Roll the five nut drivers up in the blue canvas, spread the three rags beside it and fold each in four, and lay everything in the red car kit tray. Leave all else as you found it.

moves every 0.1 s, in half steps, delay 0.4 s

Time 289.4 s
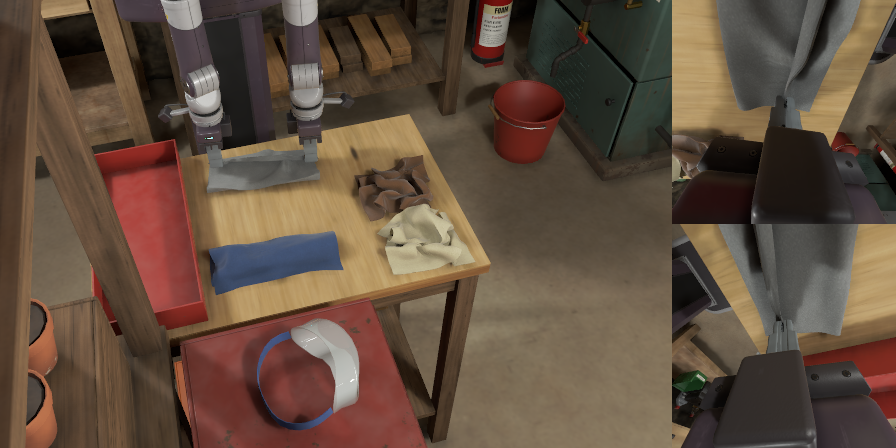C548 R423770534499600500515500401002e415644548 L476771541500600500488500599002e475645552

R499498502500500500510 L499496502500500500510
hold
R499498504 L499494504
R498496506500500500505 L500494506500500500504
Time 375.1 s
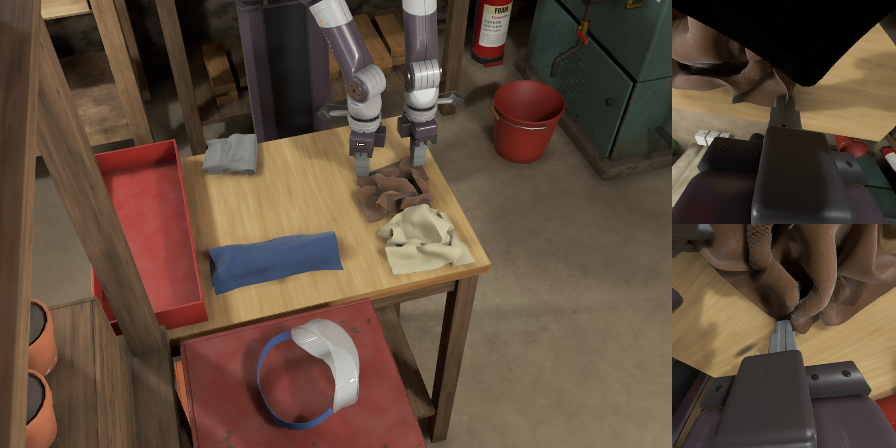C548 R505772527498600493483493402000e473665566 L537773537501600495475505597002e529653570

hold
R499502502
R499500502
hold
R498500499500500500508
R498500496
R497500495500500500508
R495498493
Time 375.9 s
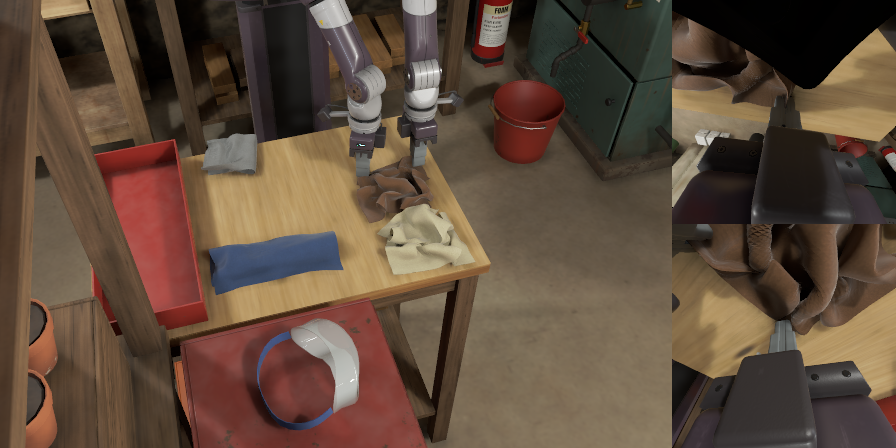C548 R506772527498600493483493402000e473666566 L537773537501600495475505597002e529653570

R497500495500500500507
R498500493
R498498493498502499507
R496498492
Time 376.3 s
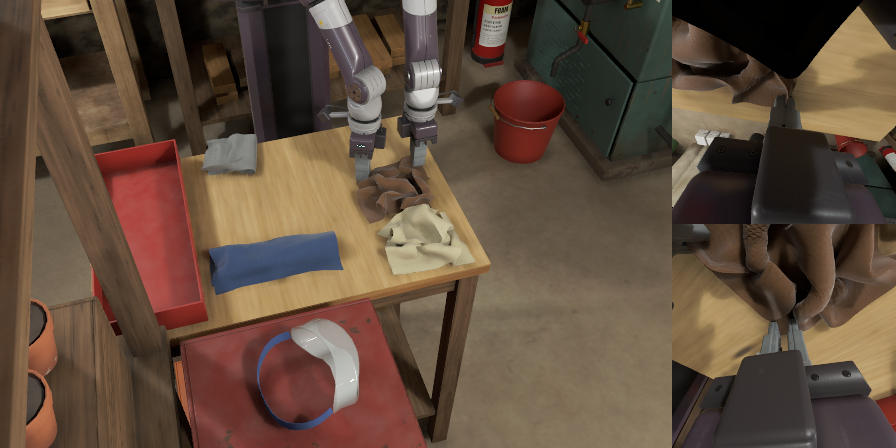C548 R505772526498600493483493402014e473666566 L537773537501600495475505597002e529653570

R497498495500500500500
hold
hold
R499496502
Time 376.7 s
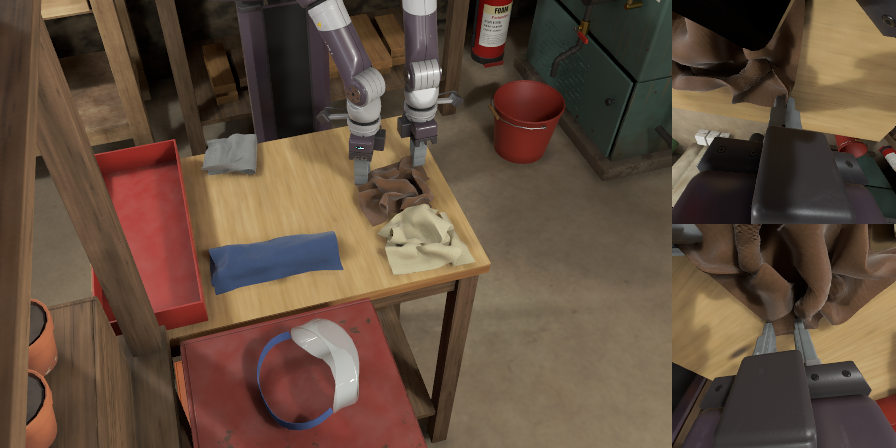C548 R505772524498600493483493402028e472666565 L537773537501600495475505597002e529653570

R500492503
R501492514501500498500
R502496523
R500502518503498500500
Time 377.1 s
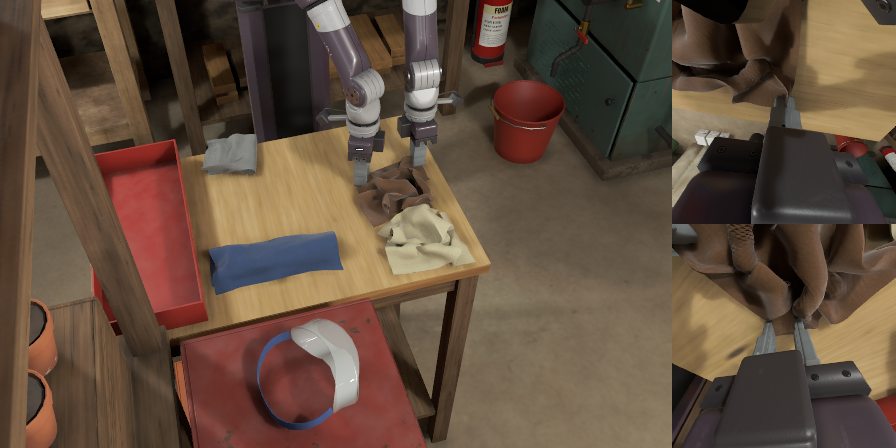C548 R505772523498600493483493402028e472667565 L537773537501600495475505597002e529653570

R501504508
R499504502
hold
hold
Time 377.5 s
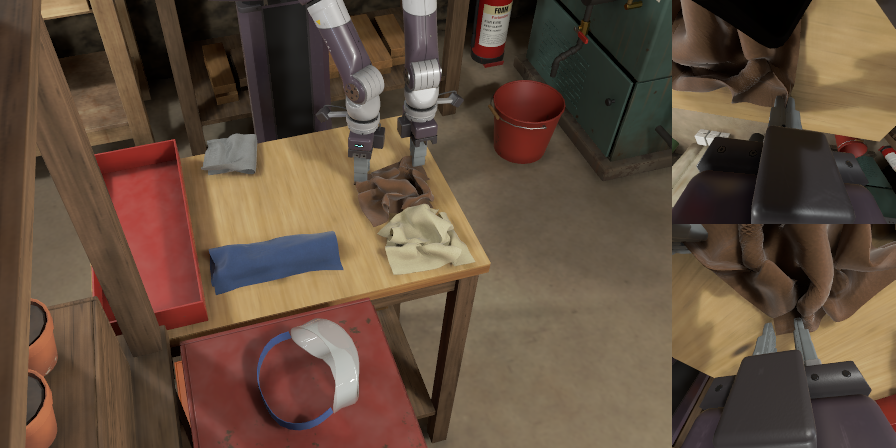C548 R505771526499600494483494402028e472665566 L537773537501600495475505597002e529653570

hold
R499500502
R499504502
R499504502
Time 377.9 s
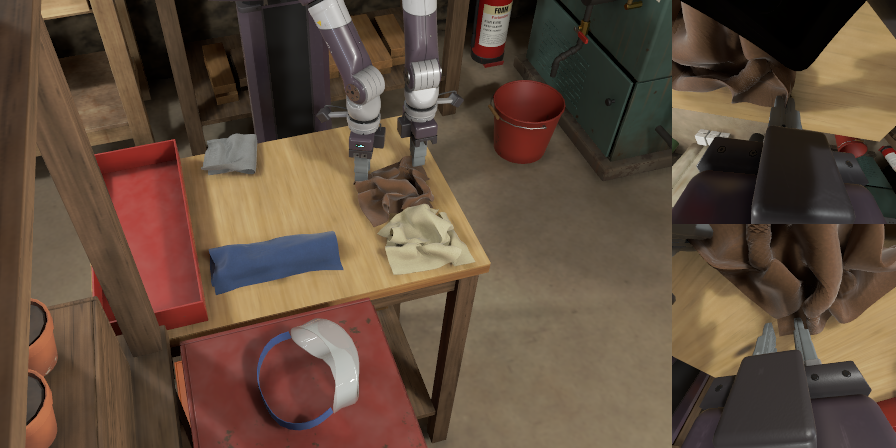C548 R505772526499600495484495401028e473665566 L537773537501600495475505597002e529653570

R500504500
R500506500
hold
R499504502500502500497
hold
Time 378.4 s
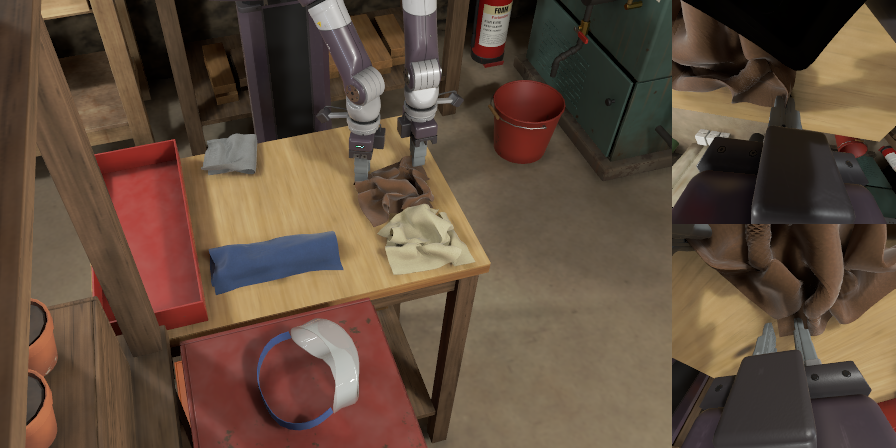C548 R505772526499600495484495401028e472666566 L537773537501600495475505597002e529653570

R499504502500500500497
hold
R499506502500500500497
hold
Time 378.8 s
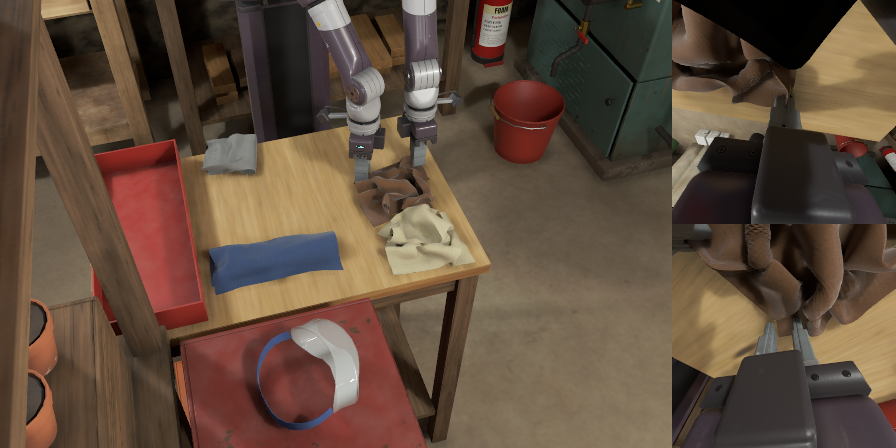C548 R505772526499600495483495402025e472666566 L537773537501600495475505597002e529653570

R497504503500500500497
hold
R497504503500500500497
hold
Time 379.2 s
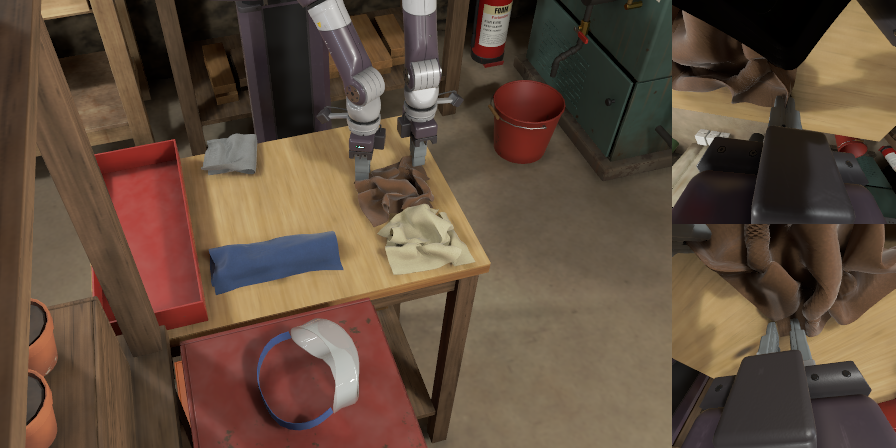C548 R506772526499600495484495402019e472666566 L537773537501600495475505597002e529653570

R497506503500500500496
hold
hold
hold
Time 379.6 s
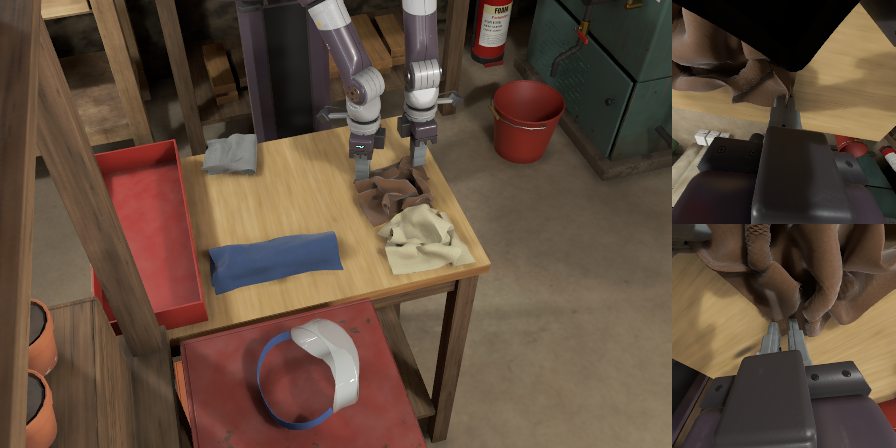C548 R506772526499600494484494402015e472666566 L537773537501600495475505597002e529653570

R496504502502500501496
R496504502502500501504
hold
R499506502
R499506502500500500505
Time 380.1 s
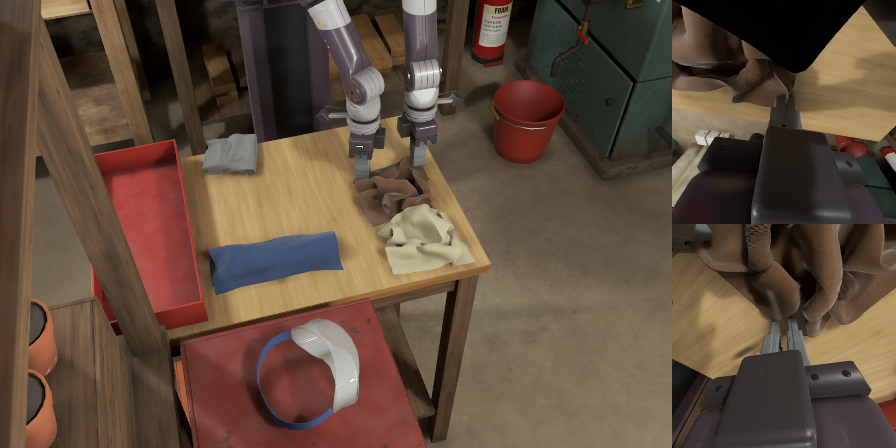C548 R506772526499600494484494402013e472666566 L537773537501600495475505597002e529653570

hold
R496504502500500500492
R496504502500500500497
hold
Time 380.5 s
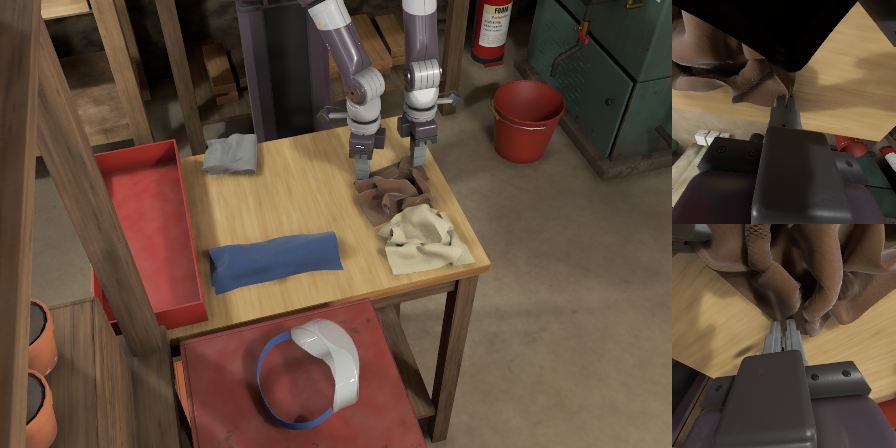C548 R506772526499600494484494402007e472666566 L537773537501600495475505597002e529653570

R497506503
hold
hold
R497504503
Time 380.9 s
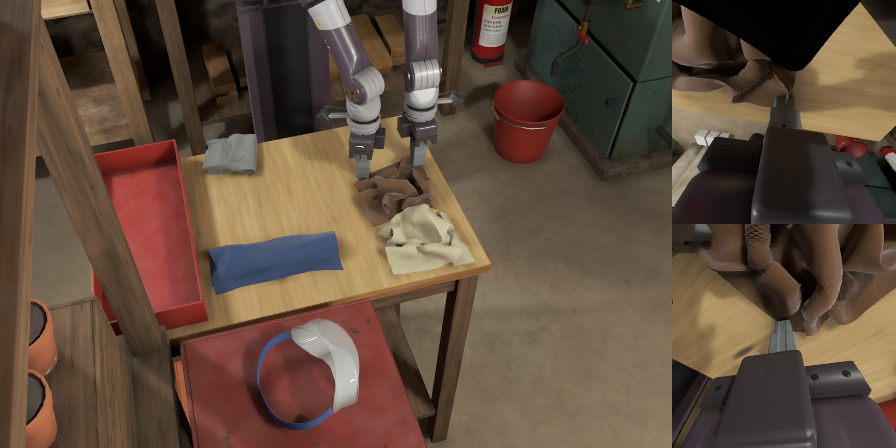C548 R506772526499600494484494402000e472666566 L537773537501600495475505597002e529653570

hold
hold
hold
R496506502
hold
hold
R497504503
hold
hold
R497506503
hold
hold
hold
R497504503
hold
hold
R497506503
hold
hold
R497504503
hold
hold
R497506503
hold
hold
R497504503
hold
hold
R497506503
hold
hold
hold
R497504503
hold
hold
R497506503
hold
hold
R497504503
hold
hold
R497506503
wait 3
R497504503
hold
hold
R497496503502500501508
R496490502502500501519
R498490496503500500500
R498496493503502500513
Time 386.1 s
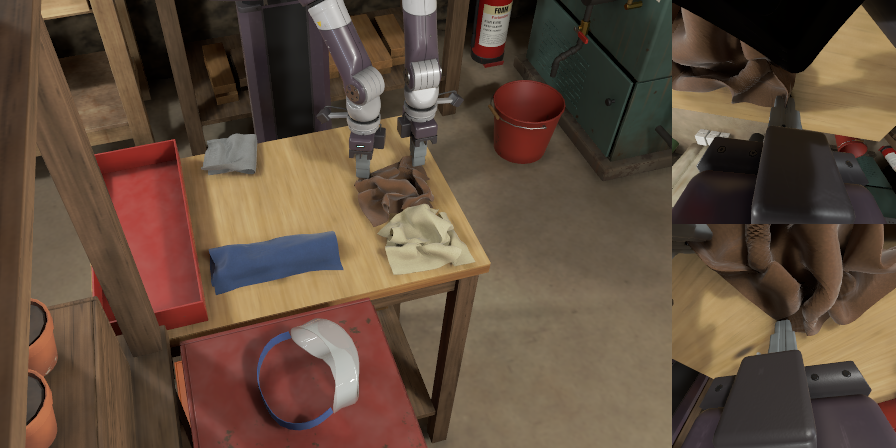C548 R506772526499600494484494402000e472666566 L537773537501600495475505597002e529653570

R496500492504502498500
R495500493504500498500
R497500495
hold
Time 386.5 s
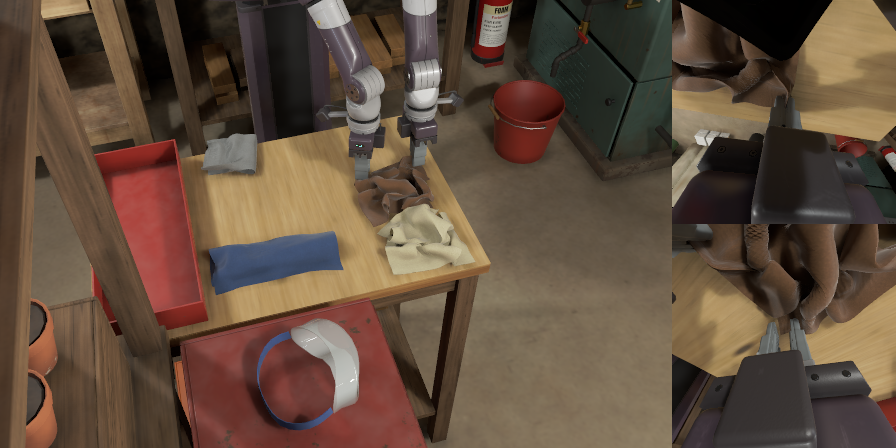C548 R505771526499600496484496401031e472665565 L537773537501600495475505597002e529653570

hold
hold
R493498496500490500497
R488500492499482502500
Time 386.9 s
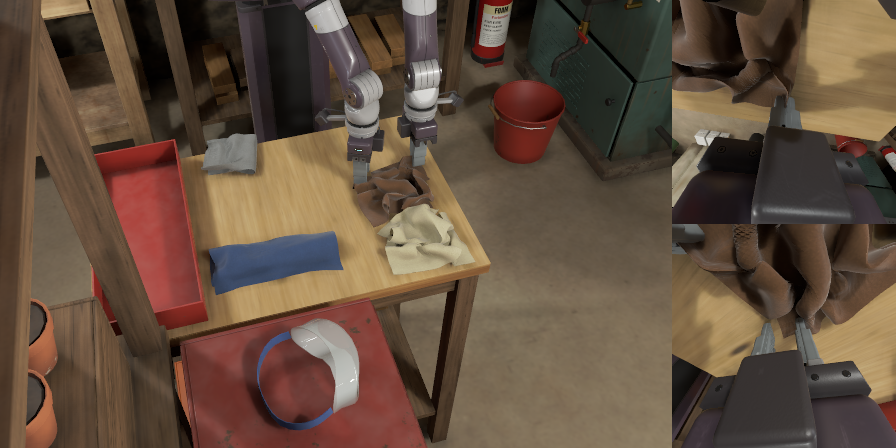C548 R505771524500600498483498401032e471667564 L537773537501600495475505597002e529653570

R491502495497486500500
R496502499
R499500502500500500500
hold
hold
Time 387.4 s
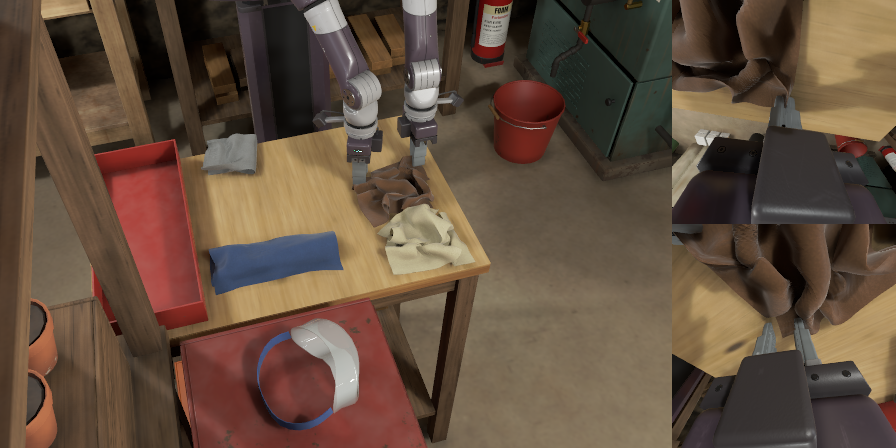C548 R504771523499600498490497401029e471667564 L537773537501600495475505597002e529653570

hold
R499500502
R499504502
R499506502
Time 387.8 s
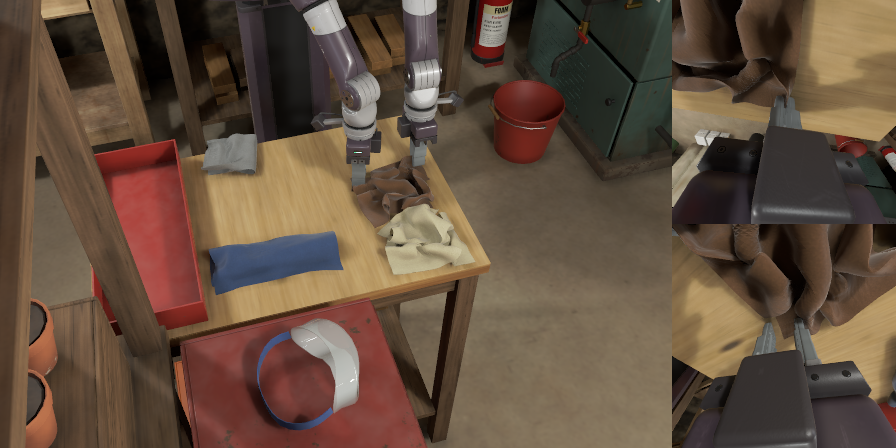C548 R503772523499600497492497400029e470667563 L537773537501600495475505597002e529653570

R497506500
hold
hold
hold
hold
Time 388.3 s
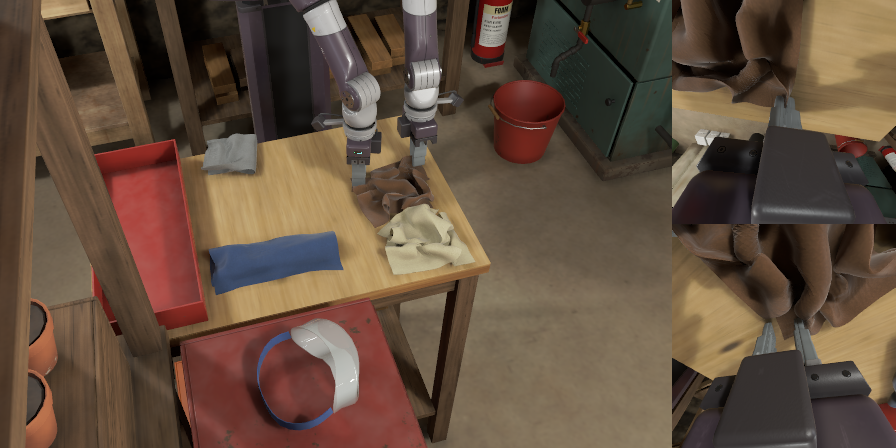C548 R503772523499600497492497400029e470668563 L537773537501600495475505597002e529653570

hold
R499504502
R499504502500500500497
R497506503
R497506503503500500497
hold
R496506505502500501496
hold
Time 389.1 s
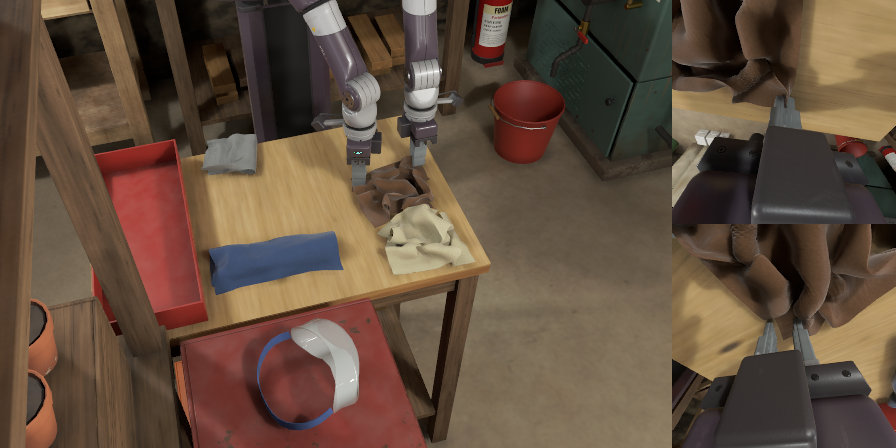C548 R504772522500600496492496400026e470668563 L537773537501600495475505597002e529653570

hold
hold
R496506505500500500496
hold
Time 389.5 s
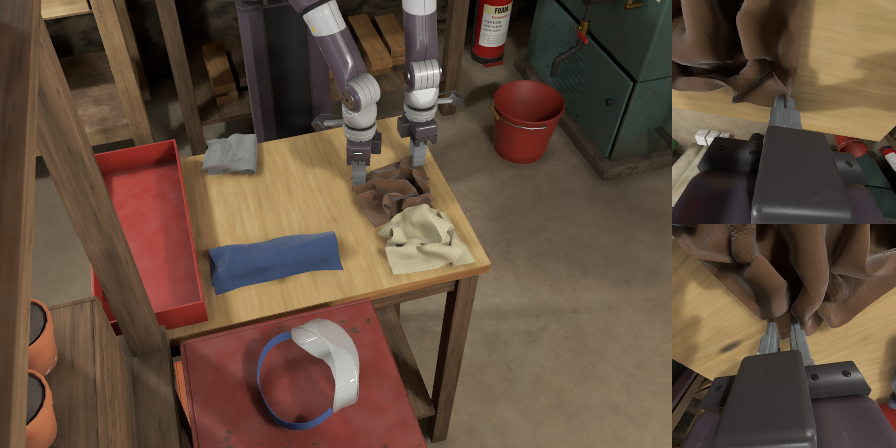C548 R504772522500600497492497400019e470668563 L537773537501600495475505597002e529653570

hold
hold
R496506505503500500495
hold
hold
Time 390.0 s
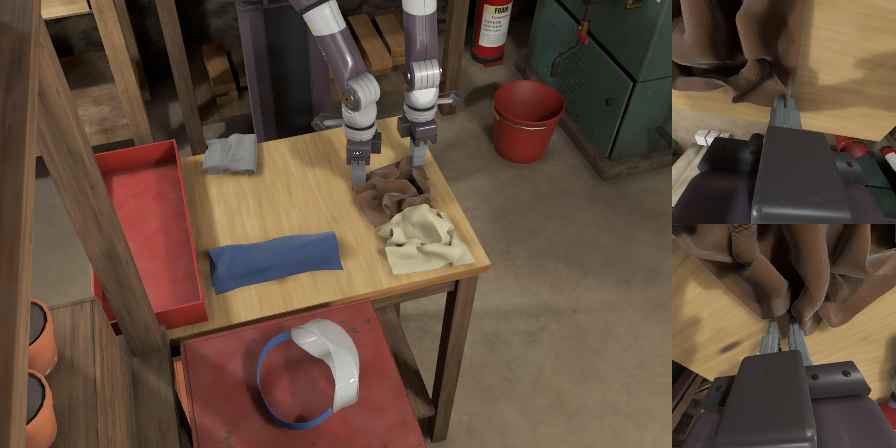C548 R503772522500600496492496400016e470668563 L537773537501600495475505597002e529653570

R497506503
R497506503502500501497
R497506503502500501497
R497506503500500500497
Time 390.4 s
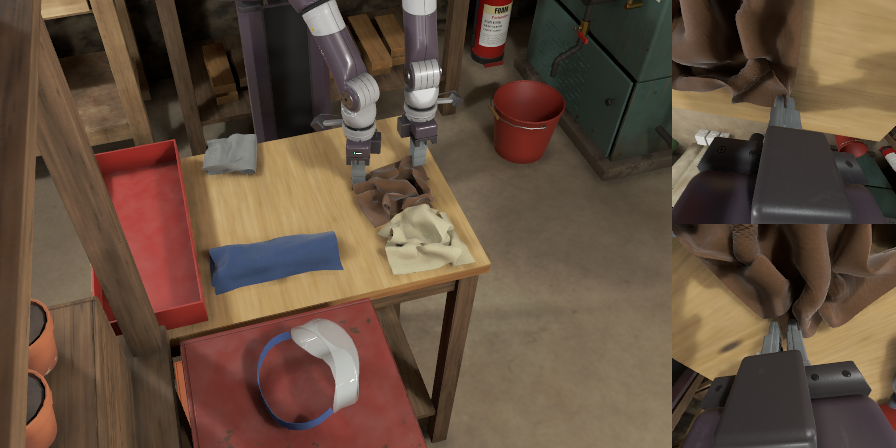C548 R503772522500600497492497400012e470668563 L537773537501600495475505597002e529653570

hold
R497506503500500500497
hold
hold
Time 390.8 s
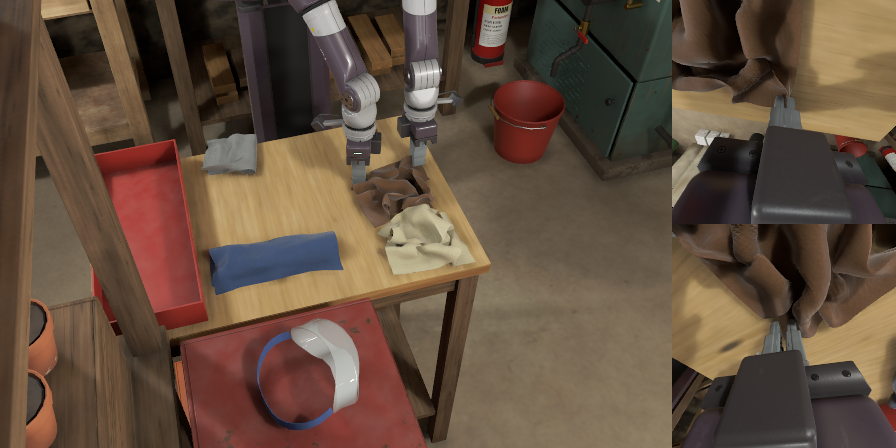C548 R503772522500600497492497400005e470668563 L537773537501600495475505597002e529653570

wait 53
L499492504501500498500
L500478503503500497500
L503464500504500495500
L506458502504498495500
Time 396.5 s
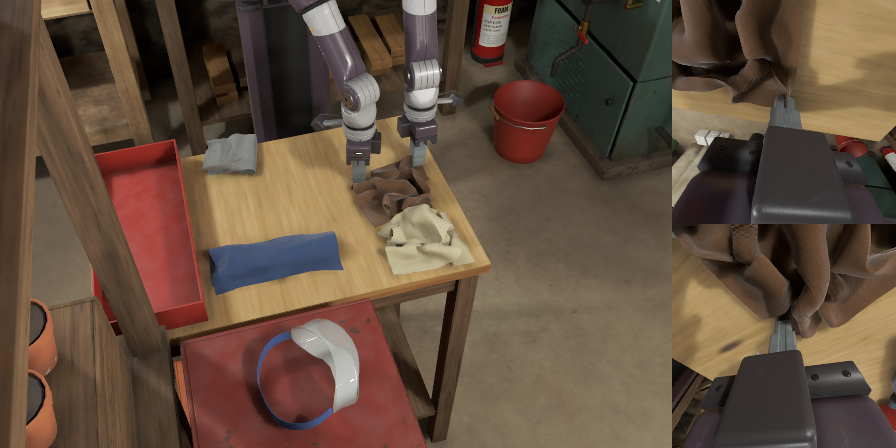C548 R503772522500600497492497400000e470668563 L537773537501600495475505597002e529653570

L509458502502498494500
L512462502504500493500
L517464501505500491500
L521464502506500492500
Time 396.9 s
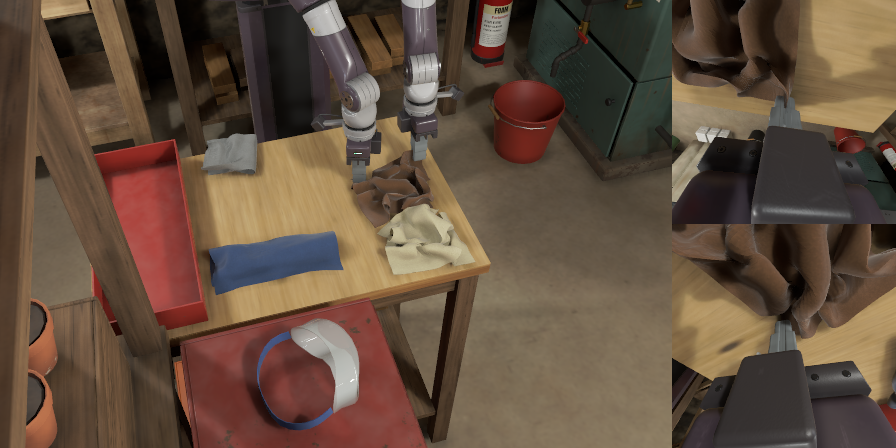C548 R503772522500600497492497400000e470668563 L537767538504600497475504597002e528650571

L523464501505500494500
L523468501504500493500
L520476501504500493500
L514484502
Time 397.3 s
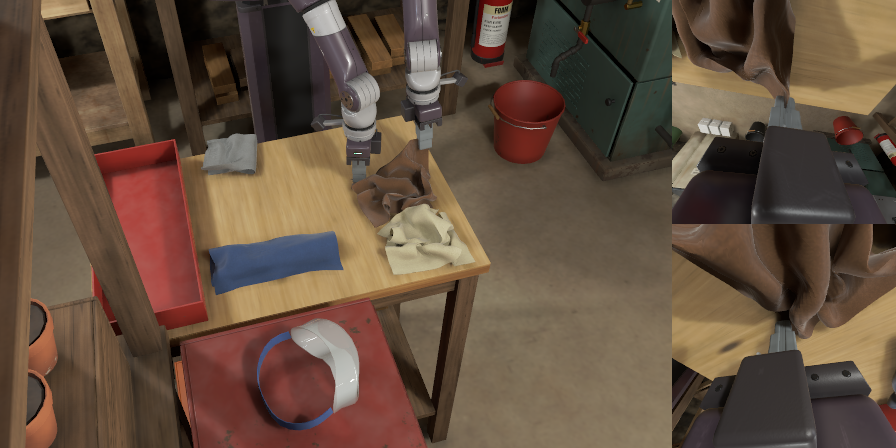C548 R503772522500600497492497400000e470668563 L541759538509600499475503597002e527643572

L507490501
L502496501501500498500
R496506505
hold
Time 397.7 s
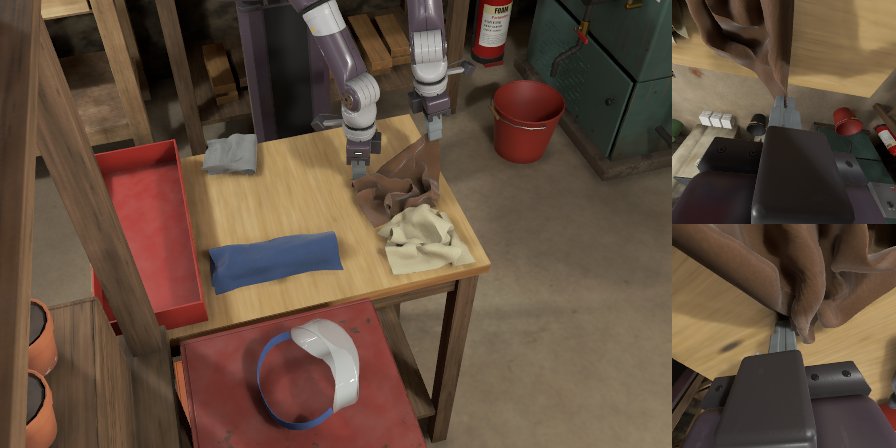C548 R503772522500600497492497400000e470668563 L545753538513599502475501597002e528639574

hold
R496498505502500501506
R496492505502500501507
R497484503
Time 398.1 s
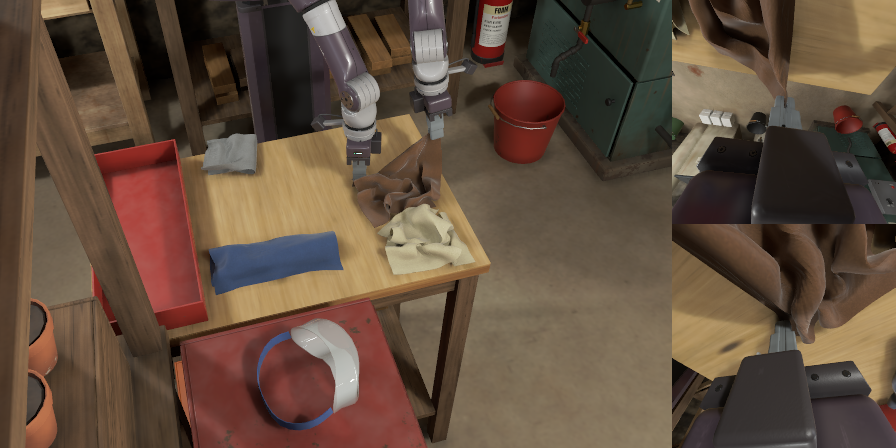C548 R504772522500600497492497400000e470668563 L546753538514599503475501597002e528638574

R499478502499500502520
R496474499499496502500
R494476498500492500520 L497498503
R494478495500492500500
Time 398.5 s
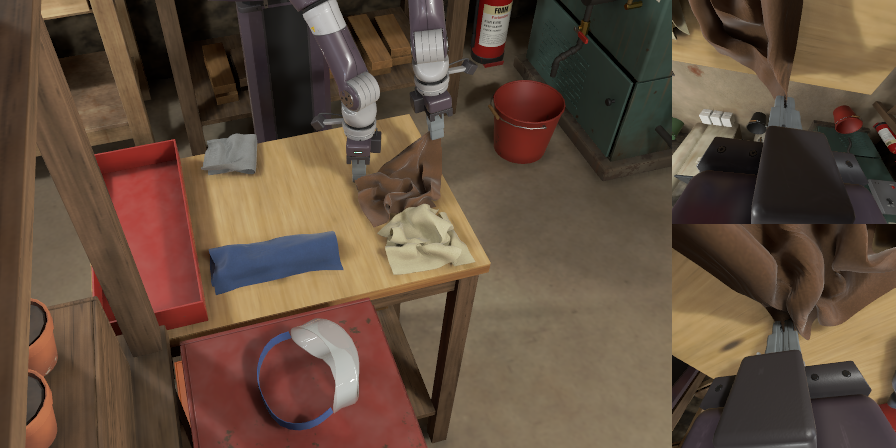C548 R503771523500600498492498400004e470667563 L546753538514599503475501597002e528638574

R493484496500492500500
R497490497500494500500
R499496502
hold
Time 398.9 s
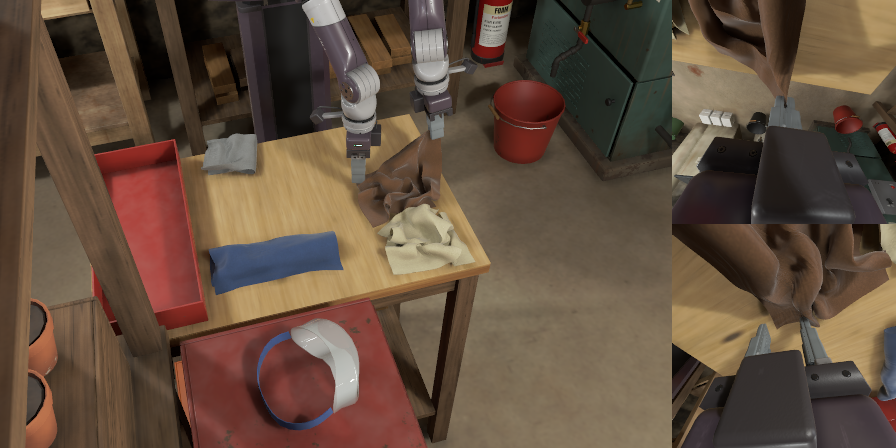C548 R503766522499600497496497400044e470662563 L546753538514599503475501597002e528638574

hold
R502504510498496499497
R507512516498494499494
R507516519500494500500
R506518515500494500500
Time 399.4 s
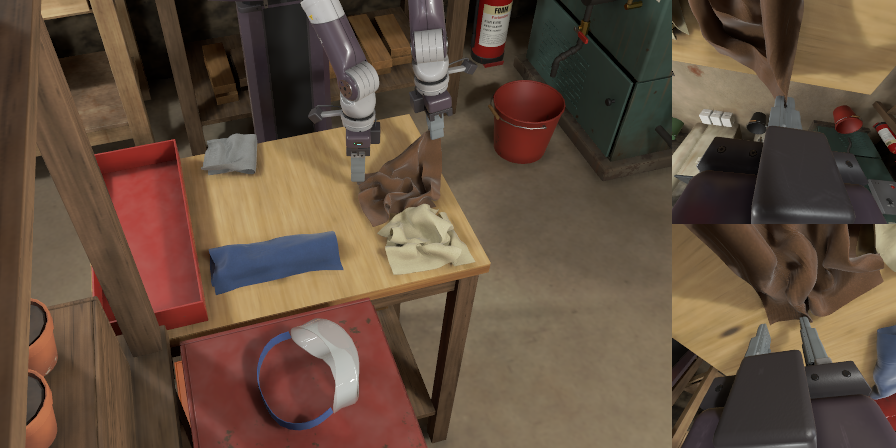C548 R503765521499600497499497400044e470661563 L546753538514599503475501597002e528638574

R504516508
R500514503
R499514502
R498510499
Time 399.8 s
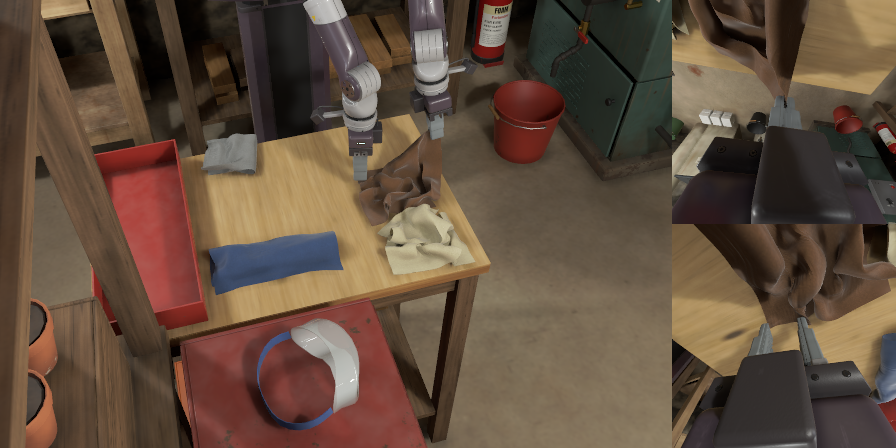C548 R504767524500600497502497400038e471662564 L546753538514599503475501597002e528638574

R498504499
hold
R499498502498500499497
hold
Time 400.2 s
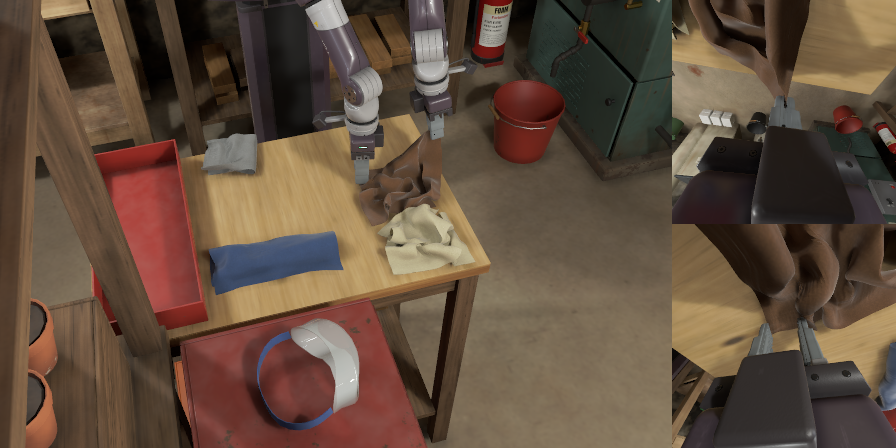C548 R505771525500600497504497400038e471665565 L546753538514599503475501597002e528638574

hold
hold
hold
hold
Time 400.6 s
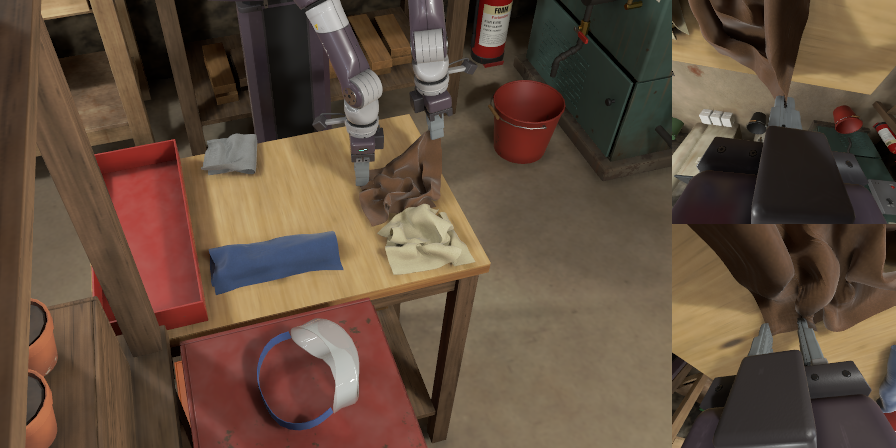C548 R505772524500600496504496400035e471666564 L546753538514599503475501597002e528638574

R499502502500500500503
R499504502
R497506503500500500497
hold
R497504500
hold
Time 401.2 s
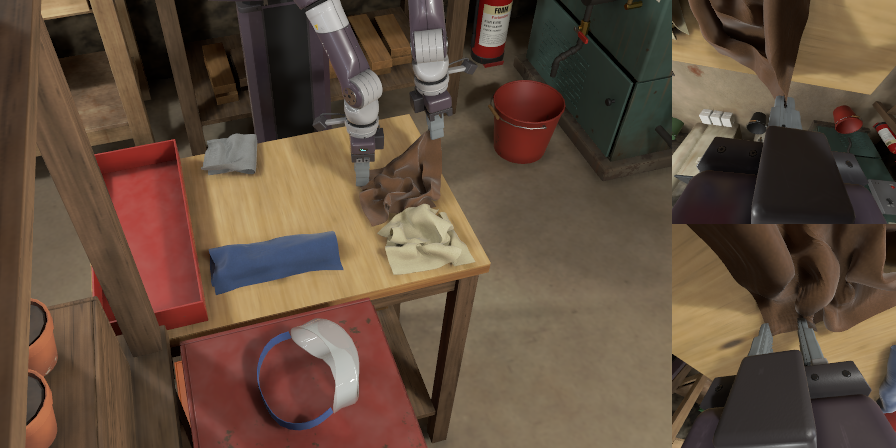C548 R505772524500600496504496400038e471666564 L546753538514599503475501597002e528638574

hold
hold
R496504502500500500503
R496504502500500500497
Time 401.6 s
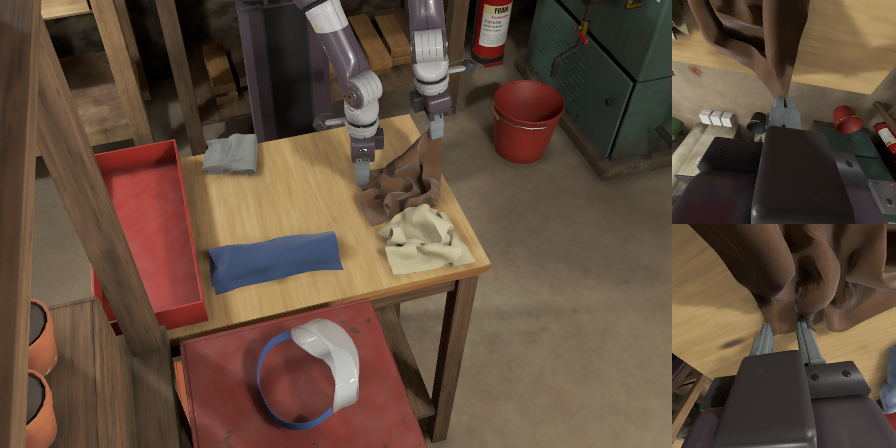C548 R505772524500600497504497400035e471667564 L546753538514599502475501597002e528638574

hold
hold
R499506502
R499506502497500500497
hold
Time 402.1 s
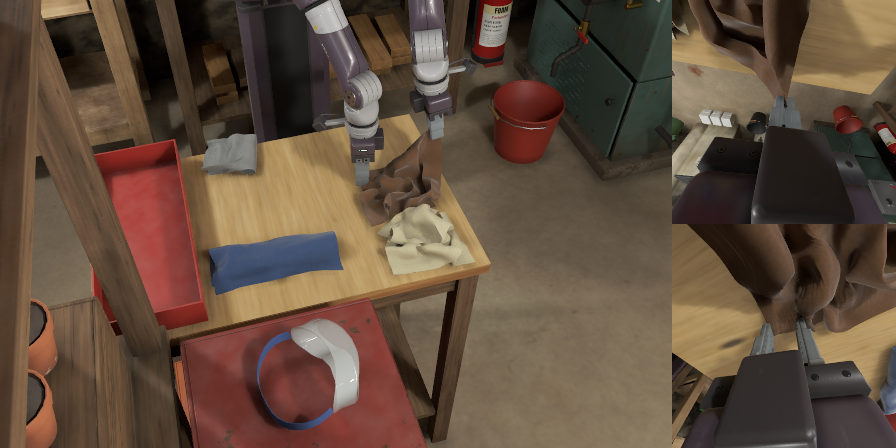C548 R505772524500600497504497400032e471667564 L546753538514599503475501597002e528638574

R496504502500500500497
hold
R497504500500500500497
R496506502
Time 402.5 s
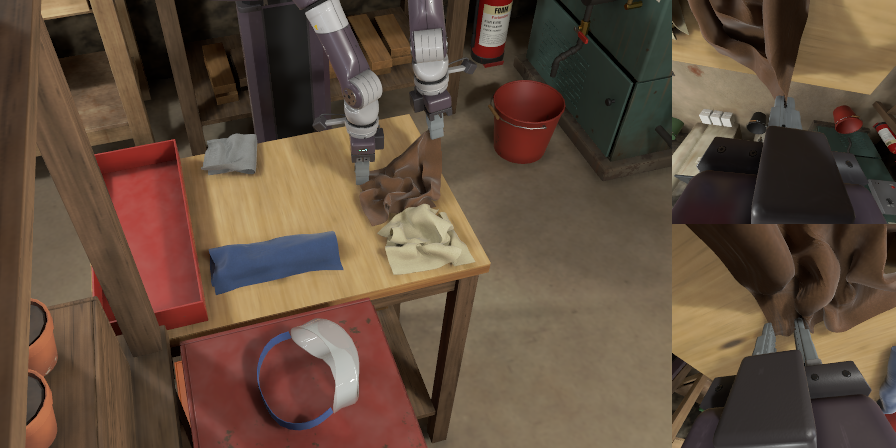C548 R505772524500600496504496400029e471667564 L546753538514599502475501597002e528638574

R496506502497500500497
R497504500
R497504500499500502496
hold
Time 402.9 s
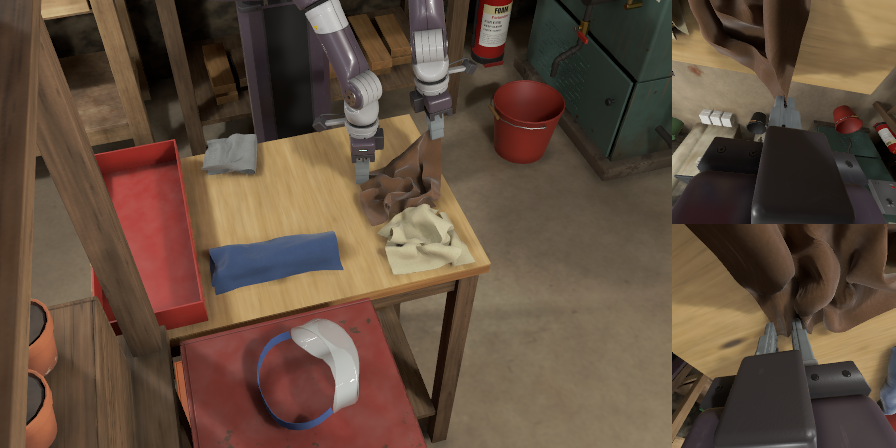C548 R505772524500600497504497400023e471667564 L546753538514599502475501597002e528638574

R496506502500500500497
hold
R497504503500502500497
hold
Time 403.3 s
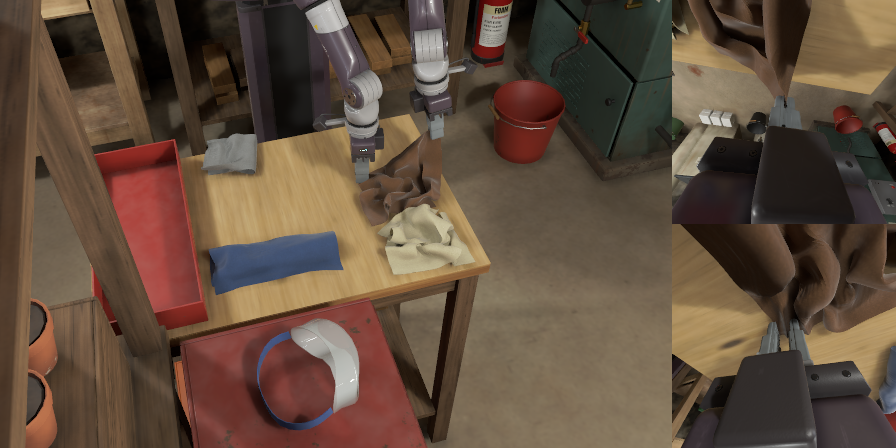C548 R505772524500600496504496400017e471667564 L546753538514599503475501597002e528638574

R496506502500500500497
hold
R496504502499500502497
hold
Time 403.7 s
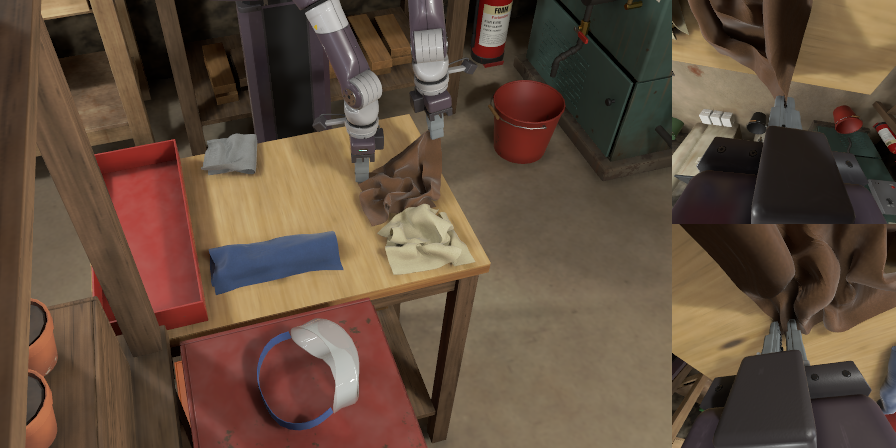C548 R505772524500600497504497400011e471667564 L546753538514599502475501597002e528638574

R497506503500500500497
hold
hold
hold
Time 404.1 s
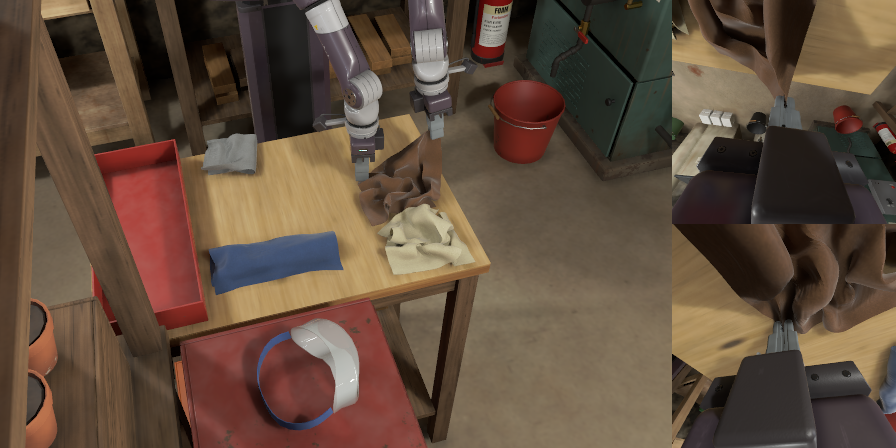C548 R505772524500600496504496400002e471667564 L546753538514599502475501597002e528638574

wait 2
R493484502498496499500 L496494499499500502500
R490464499498492499500 L493490496496500505500
R487444497497490500500 L488486495496500507500
R483434496497488500500 L485482493496500507500
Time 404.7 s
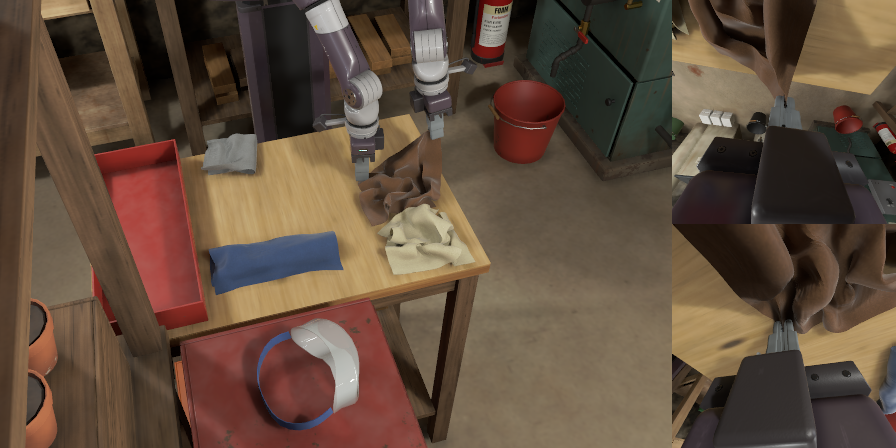C548 R505772524500600497504496400002e471667564 L546753538514599502475501597002e528638574

R477432493497488500500 L482478490495500506500
R474438491499490502500 L481472489495500506500
R468440486499490502500 L478464486496500505500
R463438482497492500500 L476458485496500505500
